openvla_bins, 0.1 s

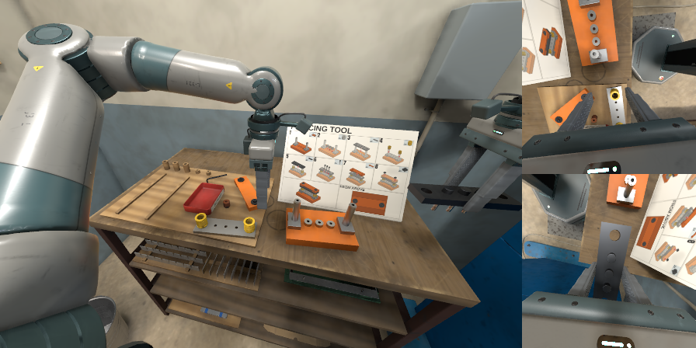R 458 51 400, 0 83 56, 12 -55 83, 56. L 8 52 474, 1 83 56, -12 55 -82, 76. Base. Head 22 33. Camera 462, 0 -83 -55

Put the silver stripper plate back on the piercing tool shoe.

128 128 128 128 128 128 91 110 129 129 128 128 128 151 128 128 128 128 128
